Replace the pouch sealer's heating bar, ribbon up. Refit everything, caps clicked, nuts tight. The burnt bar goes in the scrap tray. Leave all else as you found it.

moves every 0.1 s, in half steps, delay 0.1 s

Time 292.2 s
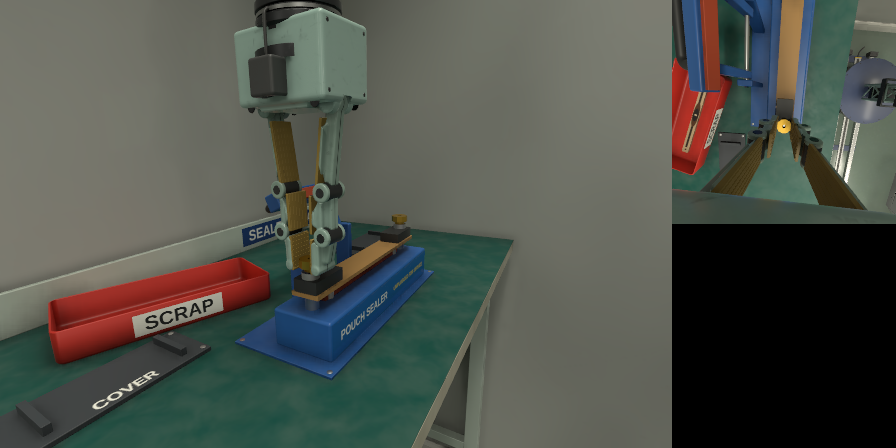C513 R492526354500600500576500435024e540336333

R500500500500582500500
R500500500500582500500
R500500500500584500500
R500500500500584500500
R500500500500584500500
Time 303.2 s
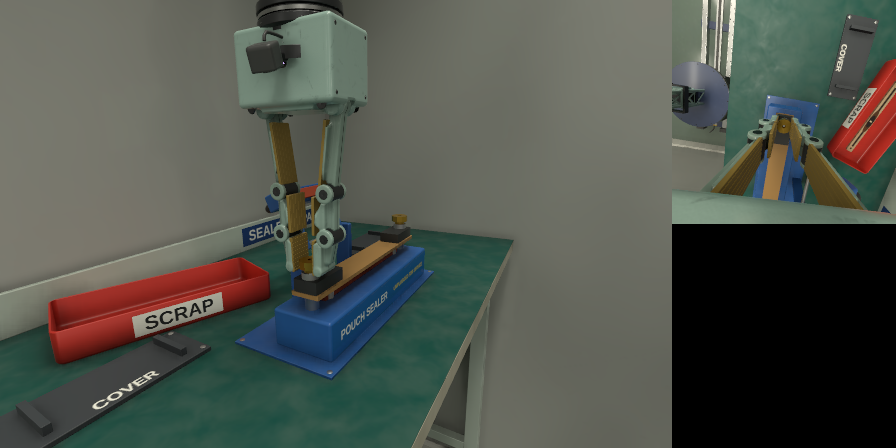C513 R492527354500600500418500557024e540336333

R500498500500582500500
R500498500500582500500
R500498500500582500500
R500498500500582500500
R500498500500558500500
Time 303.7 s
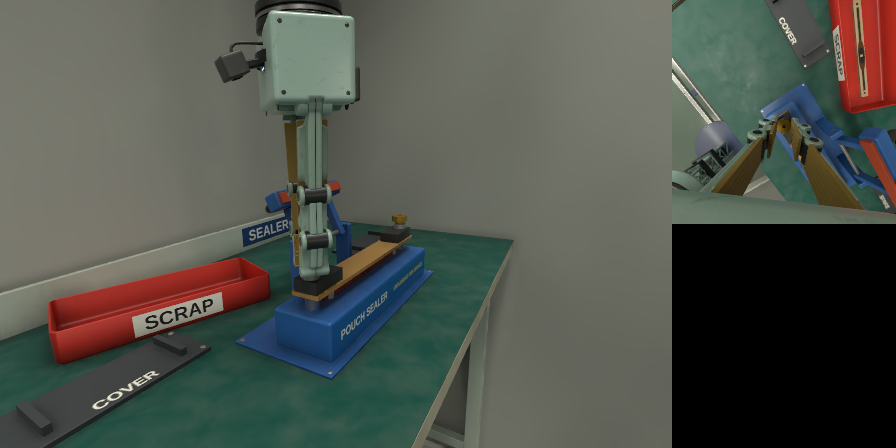C513 R492527354500600500477500597024e539336333

hold
R500498500500508500500
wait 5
R500496500
hold
hold
R500496500500504500517
hold
hold
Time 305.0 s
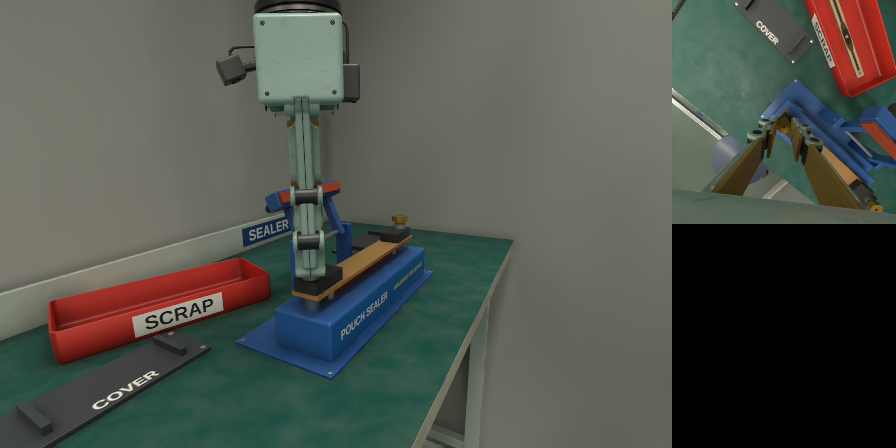C513 R492527354500600500495500600025e539336333

hold
hold
hold
R500494500
R500480500
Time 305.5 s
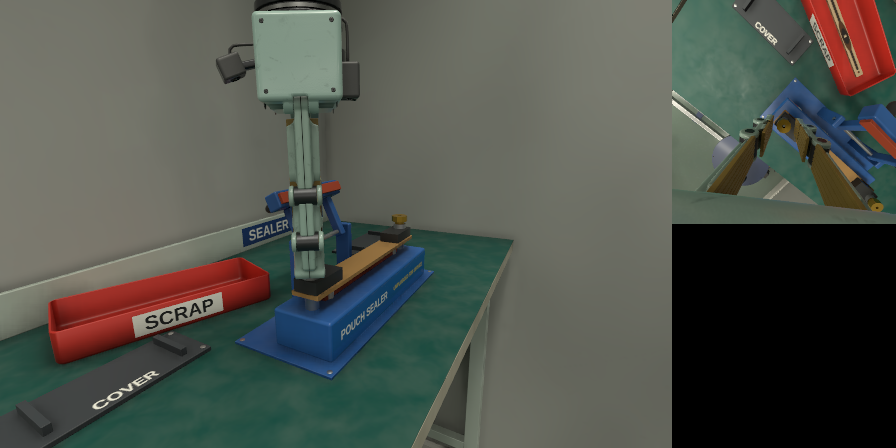C513 R492526354500600500496500600042e540336333

R500462500500500500540
R500444500500500500540
R500430500500500500540
R502414500500500500540
R502406500498500498532
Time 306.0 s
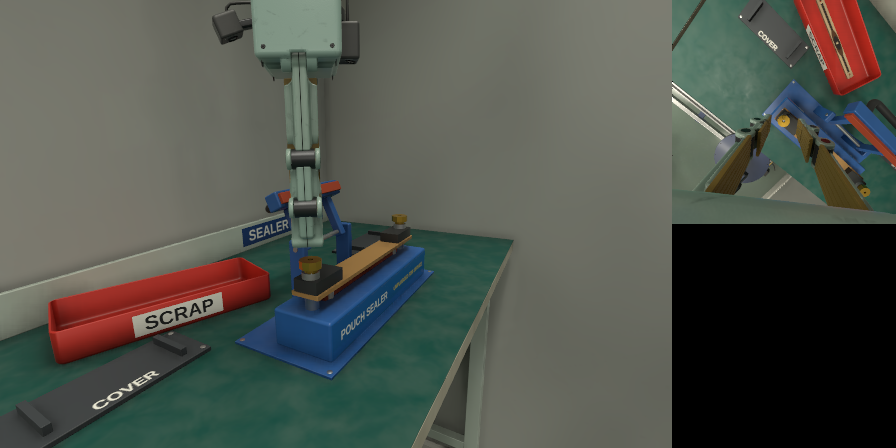C513 R492515354500600500496500600058e548329330

R500406500498500498500
R498420500
R500446500
R498470500
R498490500
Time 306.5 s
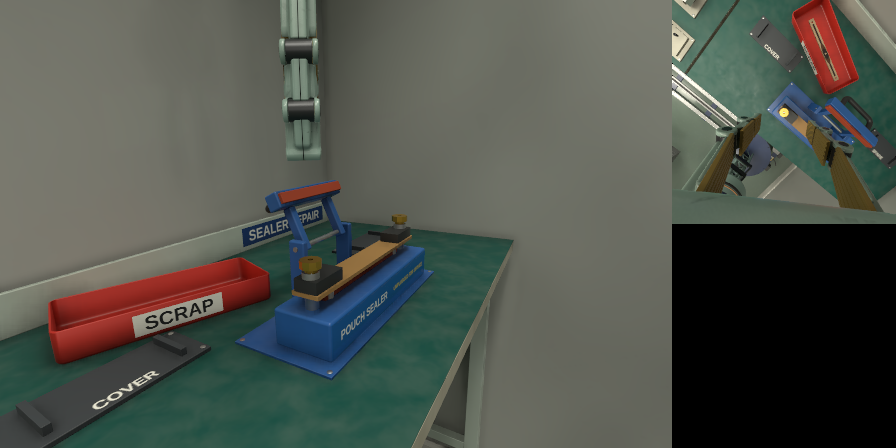C513 R492493354499600500496500600090e563319323

R500496500
hold
hold
hold
hold
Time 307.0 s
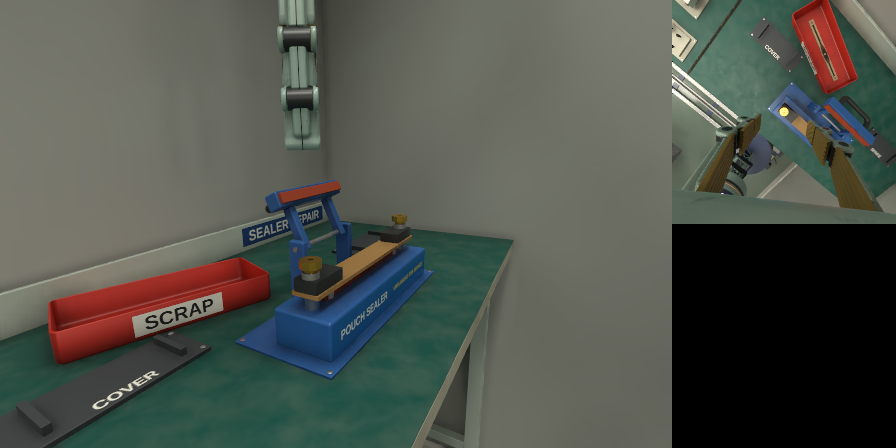C513 R492491354500600500496500600090e563318323

hold
hold
R500502500
hold
hold
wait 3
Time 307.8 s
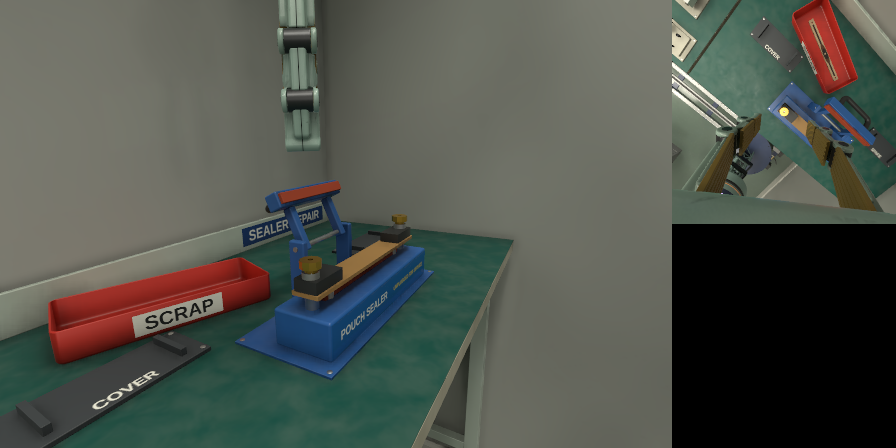C513 R492492354500600500496500600090e563318323

hold
hold
hold
hold
hold
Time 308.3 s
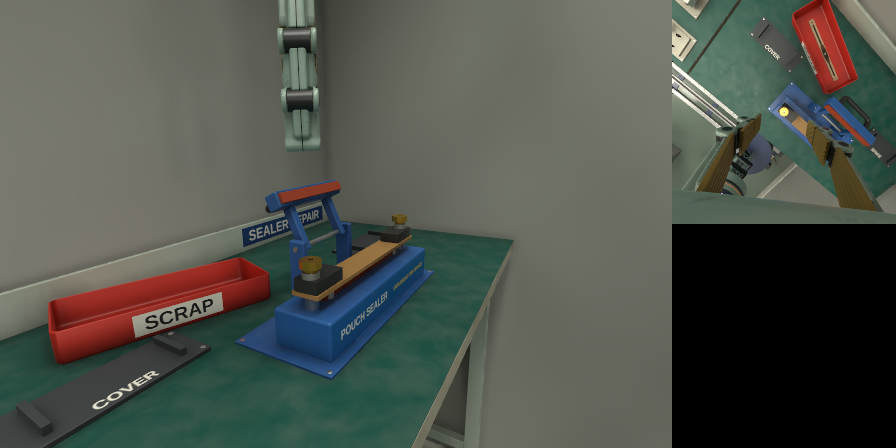C513 R492492354500600500496500600090e563318323

done
